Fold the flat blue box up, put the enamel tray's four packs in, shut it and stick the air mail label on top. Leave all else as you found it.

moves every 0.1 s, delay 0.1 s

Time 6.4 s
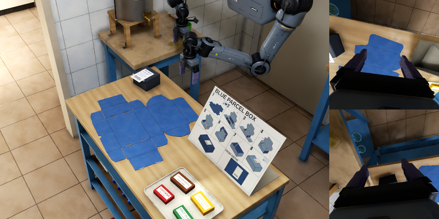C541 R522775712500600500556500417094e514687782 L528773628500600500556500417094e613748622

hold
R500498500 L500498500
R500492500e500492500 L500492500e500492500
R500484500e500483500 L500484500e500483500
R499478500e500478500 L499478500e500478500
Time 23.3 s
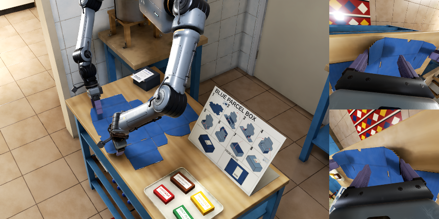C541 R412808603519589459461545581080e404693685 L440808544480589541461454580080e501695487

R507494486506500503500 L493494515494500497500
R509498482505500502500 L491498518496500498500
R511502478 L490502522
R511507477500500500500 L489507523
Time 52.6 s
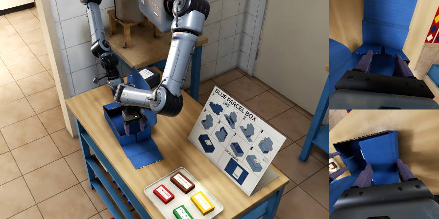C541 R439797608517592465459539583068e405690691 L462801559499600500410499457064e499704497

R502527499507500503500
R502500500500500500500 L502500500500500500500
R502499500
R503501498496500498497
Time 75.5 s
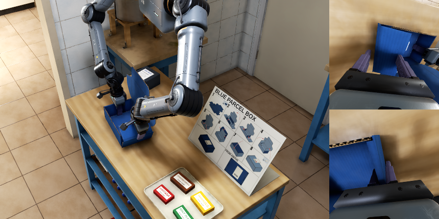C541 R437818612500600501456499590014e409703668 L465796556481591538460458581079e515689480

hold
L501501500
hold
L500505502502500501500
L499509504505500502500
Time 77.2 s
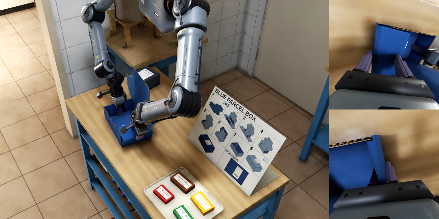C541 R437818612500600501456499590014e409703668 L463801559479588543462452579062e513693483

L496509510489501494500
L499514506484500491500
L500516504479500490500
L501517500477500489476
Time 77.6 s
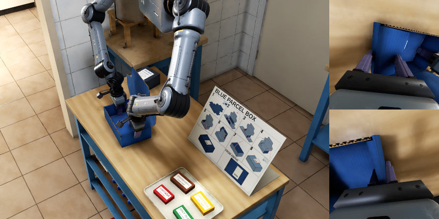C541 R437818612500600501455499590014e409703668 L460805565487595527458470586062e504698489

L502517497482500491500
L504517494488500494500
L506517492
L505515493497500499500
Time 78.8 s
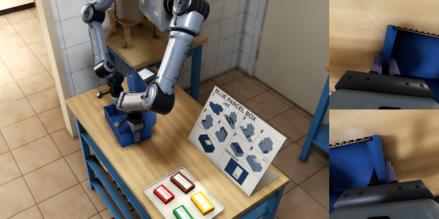C541 R437818612500600501455499590014e410703668 L463815560500600499456501590017e493704501

L502501498498500499492
L501501499498500499493
L501500499498500499494
L501500499498500499494
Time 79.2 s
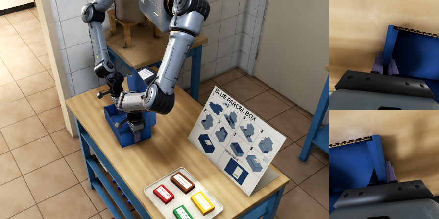C541 R437818612500600501455499590014e410703668 L463815560501600499456501590013e493704502

hold
L501501499
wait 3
L501502499499500499506
L501504499
L501505499
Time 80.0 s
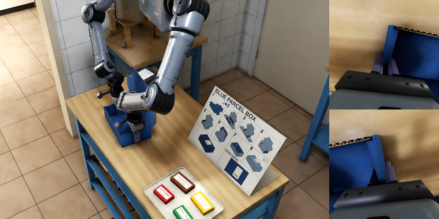C541 R437818612500600501456499590014e410703668 L463815560501600499456501590013e493705502

L501507499
L501509499
L501510499499500500500
L501512499499500500506
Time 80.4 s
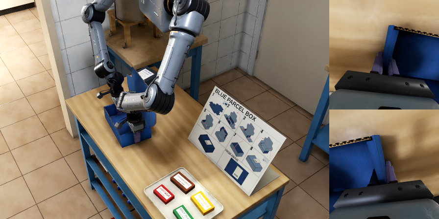C541 R437818612500600501455499590014e410703668 L463815560501600499456502590014e492705502

L502513499
L502512499
L503510500
hold
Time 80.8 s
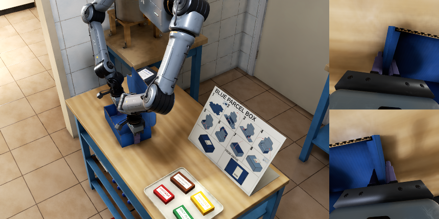C541 R437818612500600501455499590014e410703668 L463818560500600499456501590014e492705503

L503508500
hold
hold
R501504502501500500510 L503505500499500498510
R501503502501500500518 L503503500499500498518
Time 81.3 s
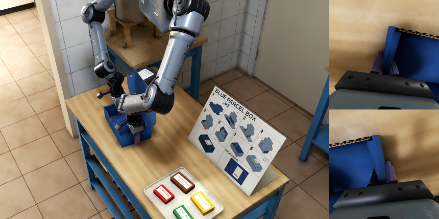C541 R437818612500600501455499590014e410703668 L463818559500600499456501590014e492705503

R501502502
R502502501
hold
hold
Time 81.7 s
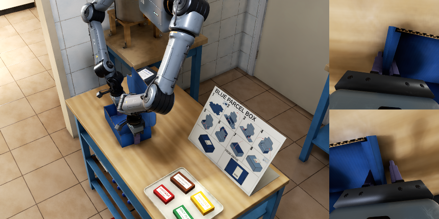C541 R436818613499600502455498590030e409703668 L463818559501600498456502590021e492706503

hold
R502501499 L501500501
R502491499 L501490501
R502479499 L501476501
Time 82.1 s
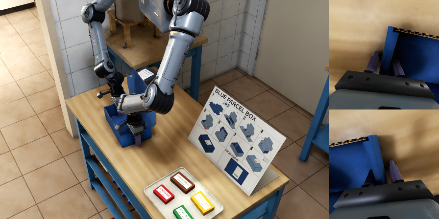C541 R437818613499600502456498590031e410703668 L463818559501600498456503590032e492706504

R498471500499500500500 L500458500501500501500
R498469500 L502447497502500502500
R500468500499500499500 L509453481
R500467500498500499528 L516468463500499500500
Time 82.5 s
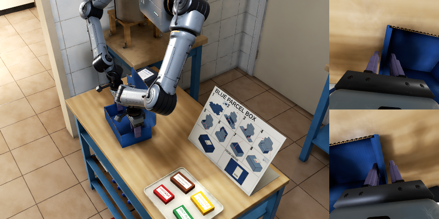C541 R437807613500600501456499590032e406699672 L464801559500600499456500590032e494701496

R496461507498503498500 L520484453500496499500
R494457515499507495500 L522495452500491499540
R492462518498515491500 L521501458500483500540
R493469518496523487500e497473543 L521502464500474500540
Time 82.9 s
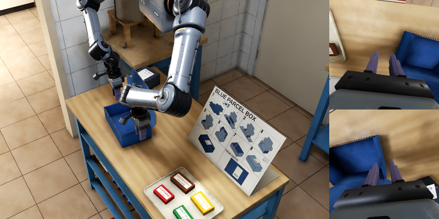C541 R436790616504600497460504592038e402692681 L472792541500600499450501587032e507690482

R494473519495527485500e502472548 L522502469501470500540
R493474518495527485500e507471550 L523502470500470500540
R493474518494527485500 L527503471500470500527
R493474518494526485500 L527503473500470500500
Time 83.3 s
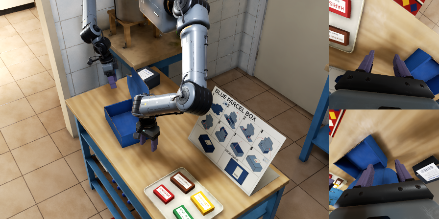C541 R433777623521597486498515599060e403680700 L481793526500600500419500558062e523683476

R496474518495526485500 L529503475500470500500
R500473517495527485500 L529503475500470500500
R509475515494526485500 L530503475500471500500
R518478513494526485500 L530503475500471500500
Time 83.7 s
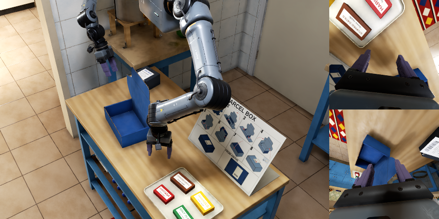C541 R431766630531590470536518591060e411667719 L492794516500600500402500521074e536675474

R525483507494527485500 L530503475500470500500
R530488503494526485500 L530503475500470500500
R532492500494526486500 L530503475500470500500
R531495499495525487500 L529502476500471500500
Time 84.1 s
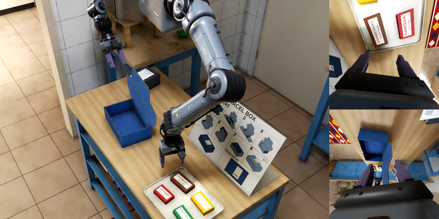C541 R441757635533577446576512564060e421655730 L507796504501600500404501471074e546667473

R519497499497515491500 L526502479500474500500
R506499500499505497500 L521502483499479500500
L510501490500488501500
L504501497
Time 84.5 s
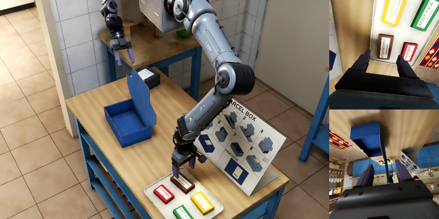C541 R450755634529571435590503544060e425653733 L518797494500600500423500436074e551661473

L500500500500500500500
hold
hold
hold
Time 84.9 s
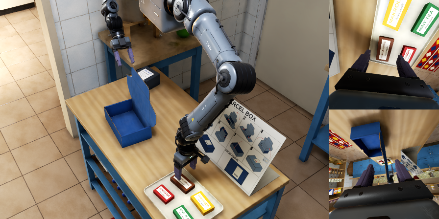C541 R450755635529571435590503544060e425653733 L519797494500600500425500433074e551661473

R500500499
R500500498 L499501500
hold
hold
hold
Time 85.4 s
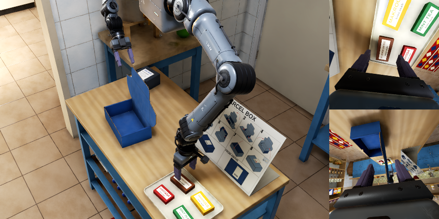C541 R450755634529571435590503544060e424653733 L518797494500600500425500434074e551661473

L497518502
L495536503e483532504
R499500501 L495542504
L496537501
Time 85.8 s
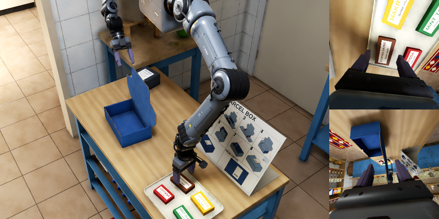C541 R450755634529571436590503544060e424653733 L517807495500600501425500434074e548668474

L500527500
L500517500
L500508500
hold
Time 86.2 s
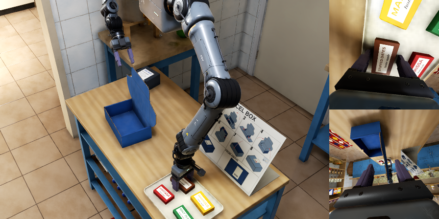C541 R450755634529571435590503544060e424653733 L517818495500600500425500434074e543678477

hold
L500500499500500500460
L500500500500500500460
L500500500500500500460
hold
